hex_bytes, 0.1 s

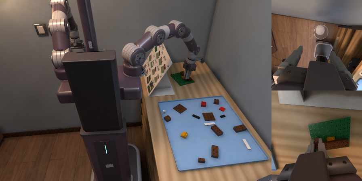R 357 831 1215, -12 99 -4, -33 0 94, 14. L -461 690 1330, 0 100 0, 100 0 4, 94. Base. Camera 886, -2 62 79, 100 4 0

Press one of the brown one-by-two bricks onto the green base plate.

7F57FF843800800800FFF800800800800800800000800800800
